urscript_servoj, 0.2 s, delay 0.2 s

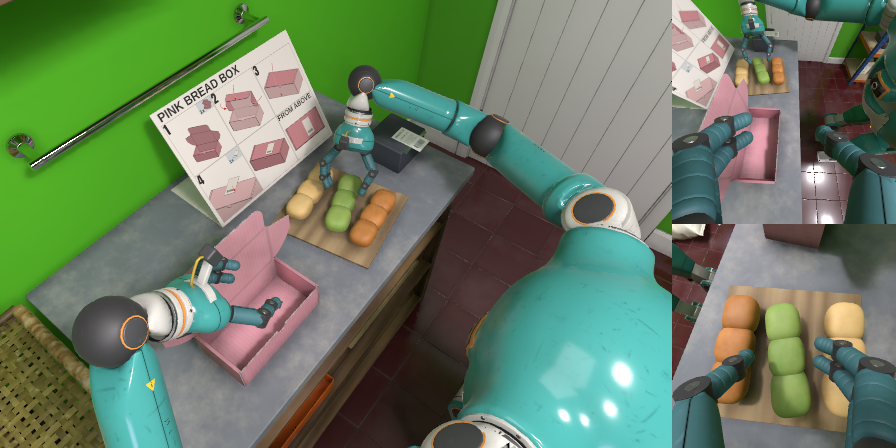R joints 89 55 -32 74 -83 102 -160, 587 -184 90, -15 47 -87, 95 30 0, 65, tips 0 -42 146, 12 41 146, -12 41 147. L joints 79 73 1 99 -57 101 -122, 465 221 306, 1 -74 -67, -100 -1 -1, 70, tips 0 44 145, 12 -43 147, -12 -43 147. Torso joints 342. Base. Camera 155 425 916, 37 -49 -79, -80 -60 0
servoj([1.5537, 0.9564, -0.5510, 1.2880, -1.4544, 1.7772, -2.7996]) # right
rq_move(123) # right
set_thumb([0.000, -0.042, 0.146]) # right
set_index([0.012, 0.041, 0.146]) # right
set_middle([-0.012, 0.041, 0.147]) # right
servoj([1.3796, 1.2682, 0.0227, 1.7327, -0.9918, 1.7625, -2.1369]) # left
rq_move(114) # left
set_thumb([0.000, 0.044, 0.145]) # left
set_index([0.012, -0.043, 0.147]) # left
set_middle([-0.012, -0.043, 0.147]) # left
set_torso([0.342])
set_base([0.000, 0.000, 0.0000])

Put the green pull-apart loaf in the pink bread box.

servoj([1.5057, 0.9329, -0.5740, 1.2618, -1.4864, 1.7296, -2.8850]) # right
rq_move(122) # right
rq_move(113) # left
set_index([0.012, -0.043, 0.146]) # left
set_middle([-0.012, -0.043, 0.146]) # left
